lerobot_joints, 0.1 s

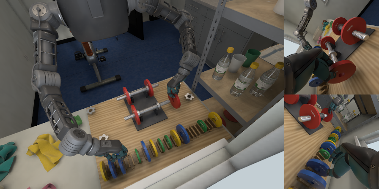R joints 51 17 -45 53 77 -63 -88, 678 -102 144, 34 3 -94, -8 100 0, 24, tips 15 27 124, 23 67 126, 6 66 125, -10 40 66. L joints -6 62 -14 111 87 -51 -79, 437 304 133, 34 1 -94, -8 100 -2, 9, tips 16 -34 124, 23 -58 125, 7 -58 125, -11 -43 56. Torso joints 488. Base. Camera 888 -11 788, -62 16 -77, 32 94 -7
{"right_j1.pos": 51.4, "right_j2.pos": 16.7, "right_j3.pos": -44.9, "right_j4.pos": 53.1, "right_j5.pos": 76.8, "right_j6.pos": -63.3, "right_j7.pos": -88.3, "right_grip.pos": 25, "right_thumb_x.pos": 14.7, "right_thumb_y.pos": 27.3, "right_thumb_z.pos": 124.1, "right_index_x.pos": 23.4, "right_index_y.pos": 66.5, "right_index_z.pos": 125.6, "right_middle_x.pos": 6.3, "right_middle_y.pos": 66.2, "right_middle_z.pos": 125.4, "right_ring_x.pos": -10.1, "right_ring_y.pos": 40.4, "right_ring_z.pos": 66.1, "left_j1.pos": -6.1, "left_j2.pos": 61.9, "left_j3.pos": -13.7, "left_j4.pos": 111.0, "left_j5.pos": 87.1, "left_j6.pos": -51.2, "left_j7.pos": -79.2, "left_grip.pos": 10, "left_thumb_x.pos": 15.9, "left_thumb_y.pos": -33.9, "left_thumb_z.pos": 124.1, "left_index_x.pos": 23.2, "left_index_y.pos": -58.0, "left_index_z.pos": 125.0, "left_middle_x.pos": 7.4, "left_middle_y.pos": -58.3, "left_middle_z.pos": 125.2, "left_ring_x.pos": -10.8, "left_ring_y.pos": -43.1, "left_ring_z.pos": 55.7, "t1.pos": 488.2, "forward.pos": 0.0, "left.pos": 0.0, "turn_left.pos": 0.0}

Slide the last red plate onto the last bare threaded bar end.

{"right_j1.pos": 51.5, "right_j2.pos": 16.6, "right_j3.pos": -44.9, "right_j4.pos": 52.8, "right_j5.pos": 76.8, "right_j6.pos": -63.3, "right_j7.pos": -88.5, "right_grip.pos": 25, "right_thumb_x.pos": 14.5, "right_thumb_y.pos": 27.0, "right_thumb_z.pos": 124.2, "right_index_x.pos": 23.4, "right_index_y.pos": 66.7, "right_index_z.pos": 125.7, "right_middle_x.pos": 6.3, "right_middle_y.pos": 66.4, "right_middle_z.pos": 125.5, "right_ring_x.pos": -10.1, "right_ring_y.pos": 40.4, "right_ring_z.pos": 65.6, "left_j1.pos": -5.4, "left_j2.pos": 61.2, "left_j3.pos": -13.6, "left_j4.pos": 111.5, "left_j5.pos": 88.1, "left_j6.pos": -51.4, "left_j7.pos": -78.9, "left_grip.pos": 0, "left_thumb_x.pos": 17.1, "left_thumb_y.pos": -60.9, "left_thumb_z.pos": 112.1, "left_index_x.pos": 21.0, "left_index_y.pos": -43.4, "left_index_z.pos": 118.8, "left_middle_x.pos": 5.7, "left_middle_y.pos": -45.6, "left_middle_z.pos": 118.7, "left_ring_x.pos": -10.8, "left_ring_y.pos": -43.1, "left_ring_z.pos": 55.6, "t1.pos": 488.6, "forward.pos": 0.1, "left.pos": 0.0, "turn_left.pos": 0.0}
